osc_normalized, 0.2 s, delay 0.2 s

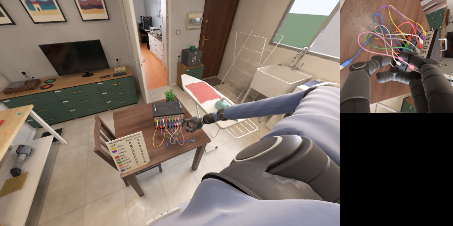R 632 -536 919, 60 41 -69, 72 11 69, 0, tips 0 -24 173, 15 17 178, -15 -26 126. Base. Camera 123 -56 1738, 61 -39 -69, -54 -84 0

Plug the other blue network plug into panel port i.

[-0.052, -0.041, -0.066, -0.181, -0.013, 0.318, 1.00, 0.000, 0.010, -0.005, 0.000, 0.000, 0.000, 0.000, 0.001, -0.006, 0.000, 0.000, 0.000]
